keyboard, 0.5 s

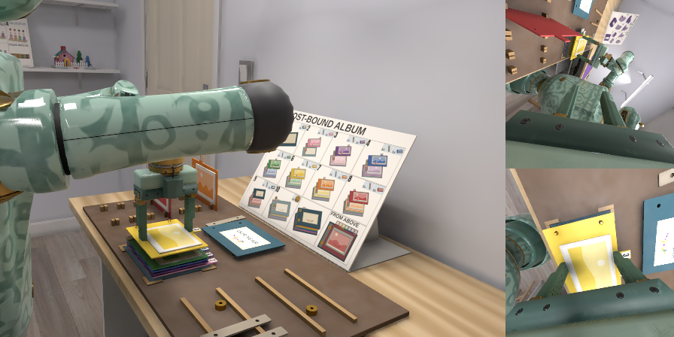R -152 334 777, 1 100 0, 84 0 54, 83. L -305 182 1063, 31 25 -92, 28 -95 -16, 41. Camera 401, 1 25 97, 100 -5 0

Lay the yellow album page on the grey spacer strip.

R> f13 s1 z10 L> d26 f18 s13 i5 e15 l11 x1
